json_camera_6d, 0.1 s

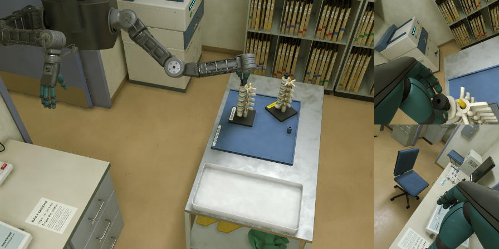R -513 -113 1523, 4 71 70, -21 69 -69, 96, tips 15 -12 123, 21 106 124, 4 106 125, -13 107 122. L 301 -236 2031, 1 69 72, 8 72 -69, 33, tips 15 -23 125, 23 -71 125, 6 -70 125, -10 -40 66. Base. Camera 1604, -2 -69 -72
{"right": {"position": [-0.513, -0.113, 1.523], "rotation": [0.977, 0.116, -0.178, -0.208, 0.692, -0.691], "gripper": 0.096, "thumb": [0.015, -0.012, 0.123], "index": [0.021, 0.106, 0.124], "middle": [0.004, 0.106, 0.125], "ring": [-0.013, 0.107, 0.122]}, "left": {"position": [0.301, -0.236, 2.031], "rotation": [0.997, -0.062, 0.047, 0.077, 0.720, -0.690], "gripper": 0.033, "thumb": [0.015, -0.023, 0.125], "index": [0.023, -0.071, 0.125], "middle": [0.006, -0.070, 0.125], "ring": [-0.010, -0.040, 0.066]}, "base": [0.000, 0.000, 0.000]}

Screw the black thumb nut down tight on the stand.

{"right": {"position": [-0.513, -0.113, 1.523], "rotation": [0.977, 0.117, -0.177, -0.208, 0.693, -0.690], "gripper": 0.096, "thumb": [0.015, -0.012, 0.123], "index": [0.021, 0.106, 0.124], "middle": [0.004, 0.106, 0.125], "ring": [-0.013, 0.107, 0.122]}, "left": {"position": [0.302, -0.236, 2.032], "rotation": [0.887, -0.339, 0.313, 0.461, 0.635, -0.620], "gripper": 0.032, "thumb": [0.015, -0.023, 0.125], "index": [0.023, -0.070, 0.125], "middle": [0.006, -0.071, 0.125], "ring": [-0.010, -0.041, 0.066]}, "base": [0.000, 0.000, 0.000]}
